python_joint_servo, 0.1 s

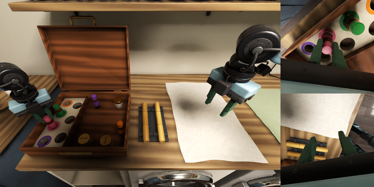R joints 138 53 -112 115 -72 86 -58, 421 -259 197, 0 0 -100, -90 -43 0, 50. L joints 122 67 -111 105 -86 81 -103, 452 392 91, 0 0 -100, 66 -75 0, 21. Torso joints 475. Base. Head 0 42. Camera 150 0 501, 74 0 -67, 0 -100 0
right.servo_j([2.411, 0.930, -1.952, 2.006, -1.259, 1.499, -1.007])
right.gripper.move(0.050)
left.servo_j([2.127, 1.175, -1.936, 1.829, -1.506, 1.417, -1.795])
left.gripper.move(0.021)
torso.move(0.475)
base.move(0.000, 0.000, 0.000)
head.move(0.000, 0.733)

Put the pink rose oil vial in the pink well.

left.servo_j([2.115, 1.173, -1.939, 1.829, -1.513, 1.405, -1.792])
left.gripper.move(0.000)
head.move(0.000, 0.732)
